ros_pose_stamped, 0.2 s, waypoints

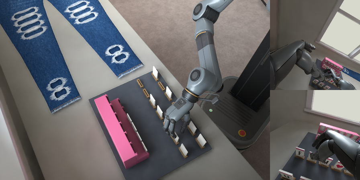R 639 -103 107, 28 34 -90, 91 -38 14, 23, tips 16 27 124, 25 67 125, 6 66 124, -13 40 67. L 528 152 398, 23 -85 -47, -96 -26 0, 96, tips 17 13 122, 29 -106 124, 6 -107 125, -18 -107 121. Camera 950 14 946, -34 -37 -86, -69 72 -4
right_pose: {position: {x: 0.6389, y: -0.1029, z: 0.1074}, orientation: {x: -0.802, y: -0.551, z: -0.219, w: 0.063}}
right_gripper: {position: 0.0226}
right_thumb: {thumb_x: 0.0163, thumb_y: 0.0274, thumb_z: 0.1237}
right_index: {index_x: 0.0253, index_y: 0.0666, index_z: 0.1249}
right_middle: {middle_x: 0.0056, middle_y: 0.0665, middle_z: 0.1244}
right_ring: {ring_x: -0.0131, ring_y: 0.0402, ring_z: 0.0667}
left_pose: {position: {x: 0.5278, y: 0.1517, z: 0.3980}, orientation: {x: 0.681, y: -0.519, z: 0.409, w: 0.314}}
left_gripper: {position: 0.0960}
left_thumb: {thumb_x: 0.0168, thumb_y: 0.0126, thumb_z: 0.1220}
left_index: {index_x: 0.0291, index_y: -0.1059, index_z: 0.1235}
left_middle: {middle_x: 0.0056, middle_y: -0.1069, middle_z: 0.1246}
left_ring: {ring_x: -0.0180, ring_y: -0.1070, ring_z: 0.1210}

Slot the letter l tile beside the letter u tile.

right_pose: {position: {x: 0.6394, y: -0.1038, z: 0.0983}, orientation: {x: -0.802, y: -0.551, z: -0.219, w: 0.063}}
right_gripper: {position: 0.0125}
right_thumb: {thumb_x: 0.0163, thumb_y: 0.0334, thumb_z: 0.1237}
right_index: {index_x: 0.0243, index_y: 0.0606, index_z: 0.1249}
right_middle: {middle_x: 0.0056, middle_y: 0.0615, middle_z: 0.1244}
right_ring: {ring_x: -0.0133, ring_y: 0.0402, ring_z: 0.0668}
left_pose: {position: {x: 0.5277, y: 0.1516, z: 0.3981}, orientation: {x: 0.681, y: -0.519, z: 0.409, w: 0.314}}
